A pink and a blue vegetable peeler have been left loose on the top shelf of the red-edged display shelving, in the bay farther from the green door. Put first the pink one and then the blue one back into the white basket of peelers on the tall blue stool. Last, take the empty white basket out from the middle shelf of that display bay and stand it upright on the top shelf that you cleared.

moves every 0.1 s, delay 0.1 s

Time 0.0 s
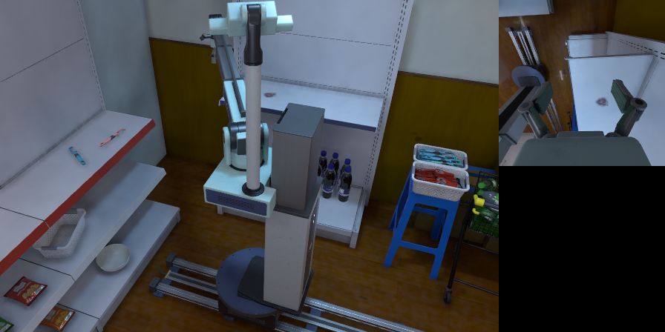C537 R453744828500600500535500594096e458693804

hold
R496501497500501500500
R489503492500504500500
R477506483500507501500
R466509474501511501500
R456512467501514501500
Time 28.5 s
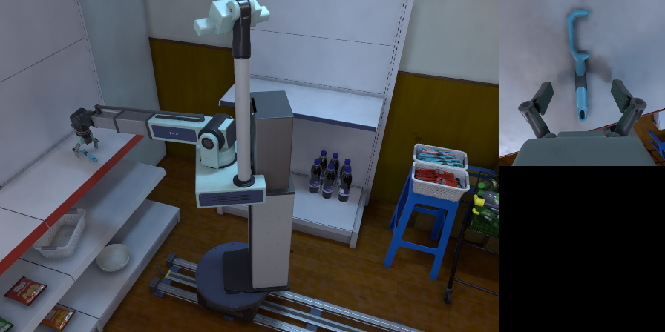C537 R288811691487598512567500574095e319752675

R500500500500500500460
R500500500500500500460
R500500500500500500460
R500500500500500500460
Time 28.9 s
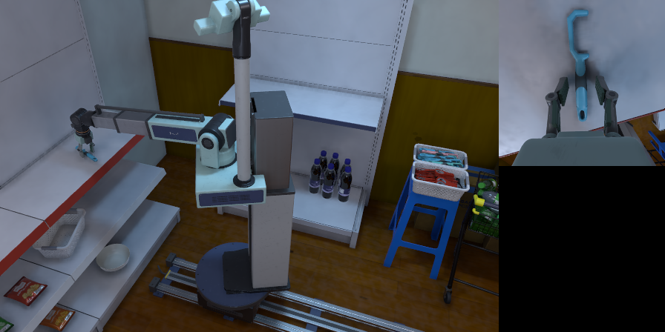C537 R288811691487598512567500574047e319752675

R500500500500500500474
hold
R500499500
R500491500
R500481501
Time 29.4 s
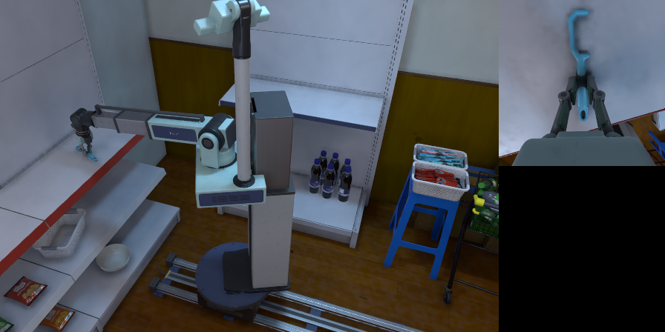C537 R288811691487598512567500574017e319752675

R502466503
R504453506500501500500
R509444511500502500500
R512439516500503500500
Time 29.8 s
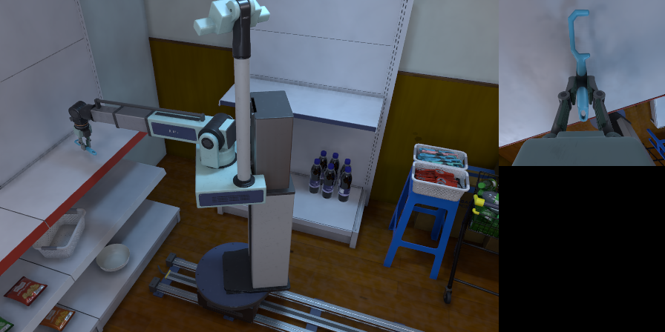C537 R289802692487598512567500574017e319744675

R515441520500504500500
R517446522500505500500
R515456519500504500500
R512467515500503500500
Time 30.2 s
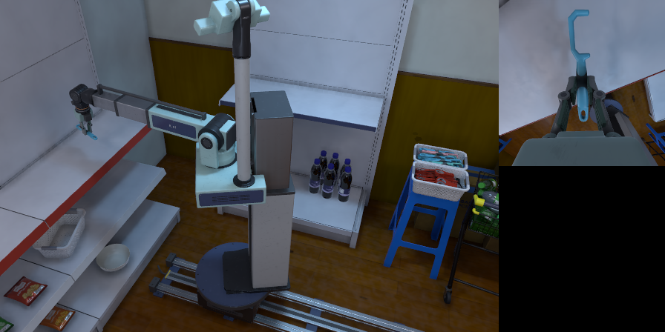C537 R294780699487598513570500571017e323727680

R507480510
hold
hold
hold
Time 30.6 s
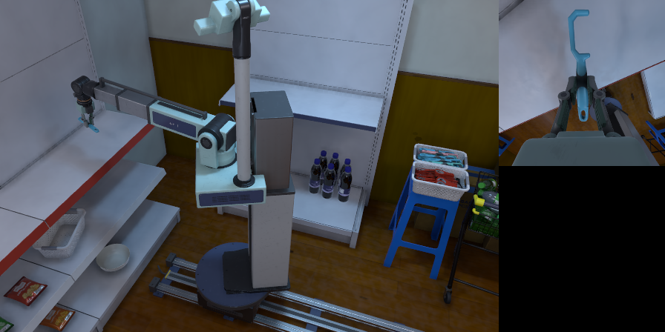C537 R296773702487598513572500570017e326720683

hold
B499500498
B496502494
B492504487
B487506479
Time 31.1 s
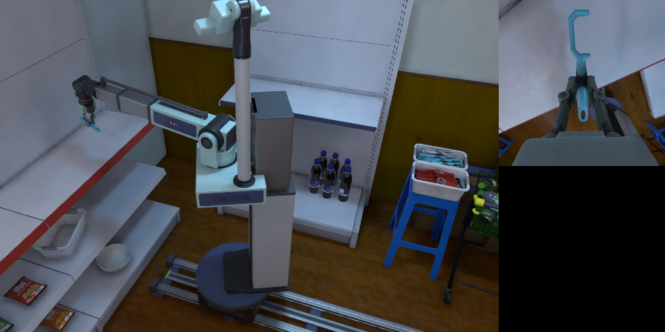C537 R298774704488598513573500569017e327720684

B483508471
B478510464
B473511458
B468512452
